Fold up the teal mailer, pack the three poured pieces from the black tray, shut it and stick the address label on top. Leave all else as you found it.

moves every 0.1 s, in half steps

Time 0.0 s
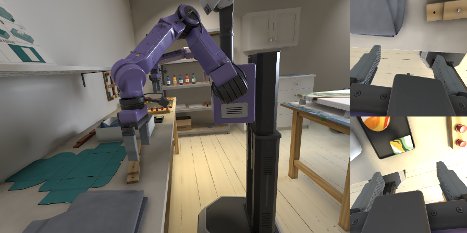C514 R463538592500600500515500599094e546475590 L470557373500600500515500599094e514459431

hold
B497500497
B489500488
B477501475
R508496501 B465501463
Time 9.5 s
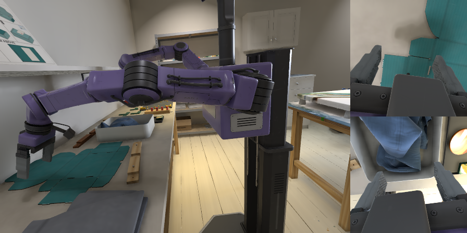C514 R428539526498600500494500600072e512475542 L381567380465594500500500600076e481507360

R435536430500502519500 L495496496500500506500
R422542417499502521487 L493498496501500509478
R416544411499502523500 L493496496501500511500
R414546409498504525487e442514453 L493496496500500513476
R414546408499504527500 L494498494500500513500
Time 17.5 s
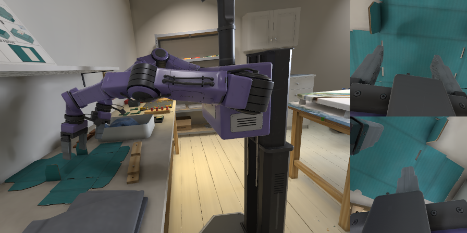C514 R406569446469594488438489577000e481485502 L394573415480598498511505599091e480508379

R578504500508454488500e512494548 L530526512496506486500
R575508491508454488500 L524538510497504489500
R574510480508454488500 L515546505
R570512473508454490500 L508548503
R571512469508454490500 L502544501
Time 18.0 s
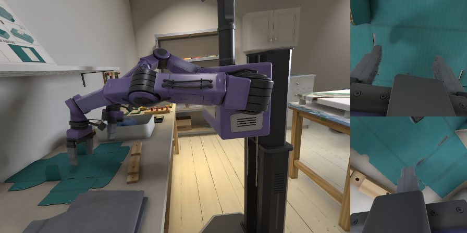C514 R421571443481597485415491552000e483484509 L398581417486599497514505599091e480511381

R572512467508454490500 L502540501500500500503
R571512469508456488500 L502532501
R569514468508456488500 L500528500
R560522471508454488500e487520494 L500530500
R551534475508454490500e482530492 L500532500
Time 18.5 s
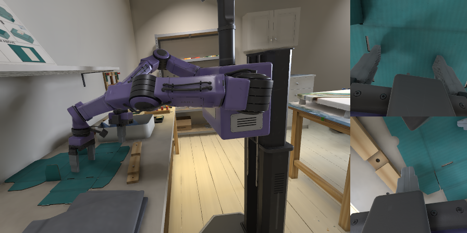C514 R434573437492599487403495525000e482485508 L398587417486599497514505599094e479515382

R532546479506458489500 L500534500
R518550483505462491500 L500532500
R508540490504474493500 L500530500
hold
hold
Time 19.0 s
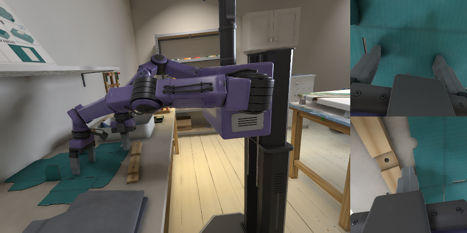C514 R440581434500599490400500500000e478492505 L398590417486599500513502599094e479517381

hold
hold
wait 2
R494504500
R491504501
hold
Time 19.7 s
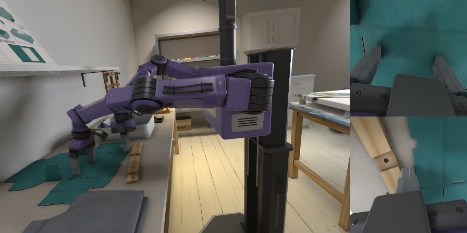C514 R439582434500599490400500500000e478492505 L398590417486599500513502599093e479517381

R491504501
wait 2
R496502501
hold
R496512499 L500528500
R497530495 L500530500
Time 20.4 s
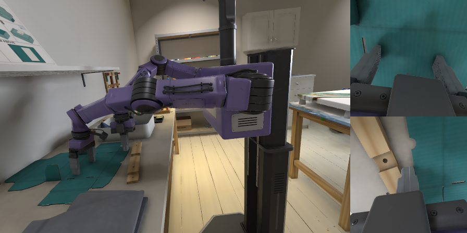C514 R439582434500599490400500500000e478493505 L398590417486599500513502599093e479517381

R498546493 L500532500
R498550493
R492544497
R487530500
R482518503
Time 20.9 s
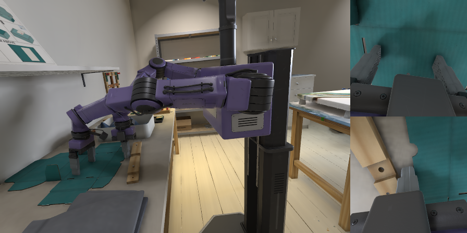C514 R439590433500599490400500500000e476497503 L398590417486599501513501599093e479517381

R478510501
R478504501
R478502501
R478496501
R478488501e502498507
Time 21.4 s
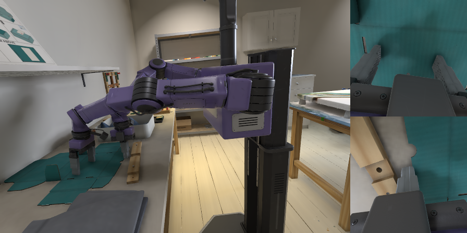C514 R438590433502599490400502500000e475498502 L398590417485599500513501599093e479518381

R478478501499502504500
R477472501497502503500
R472468501494500504500
R468466500491500503500
R462466500486500504500
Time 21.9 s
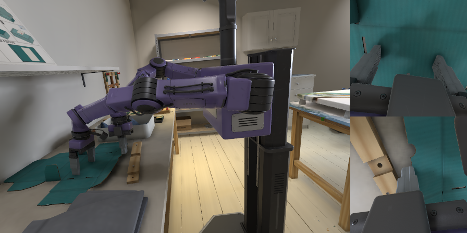C514 R437585433502599488400502500000e476496504 L398590417485599501513501599093e479518381

R458468501484502503500
R451474501480502504500
R442480502478502503500
R436488502478500503500
R432502503482500503500
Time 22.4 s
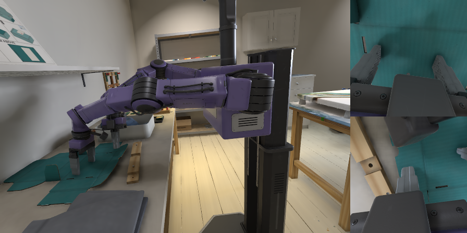C514 R427579433500596474400501501000e476498510 L398590417485599500513501599093e479517381

R437504500487500502500
R438510503
R442520502496500501500
R447528501
R458530501
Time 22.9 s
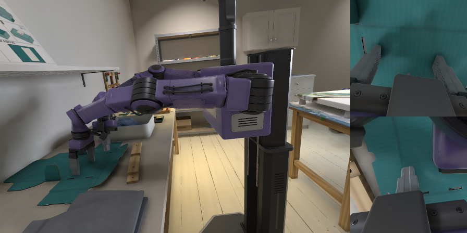C514 R416581433500595469400500501000e474505507 L398590417486599501513501599093e479517381

R466528501
R490504505504500499500e499504496
R521464513513500500500e510462509
R550438533522500503500e525426533
R572440562527502509500e538408557
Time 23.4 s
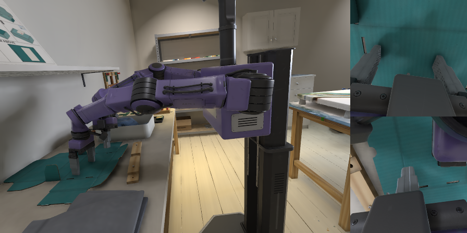C514 R418578435499597474400499501000e474503507 L398590417486599501513501599093e479517381

R580470590530502512510e548414573
R576504607530502516507e551428574
R555540609530502518500e540452557 L502532501490502499500
R527576597527502520504e521480532
R498580571520502515500
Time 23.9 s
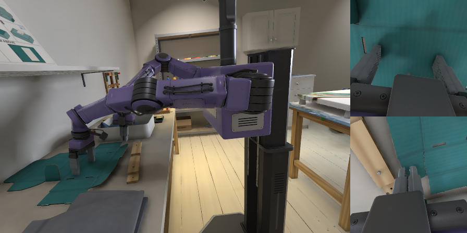C514 R431581457485599496401485501007e483489520 L398590417486599501513501599093e479518381

R478560541
R466532520506500502525
R457516509
R453510501503500499514
R444506490
